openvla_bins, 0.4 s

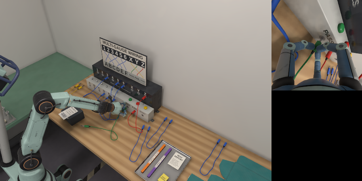R -83 137 1600, 53 14 83, 85 -6 -53, 9, tips 0 -15 133, 6 4 127, -11 10 133. Base. Camera 1186, -3 -76 -65

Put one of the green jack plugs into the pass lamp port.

129 127 129 131 132 128 0 128 130 126 125 126 126 131 126 125 128 128 128
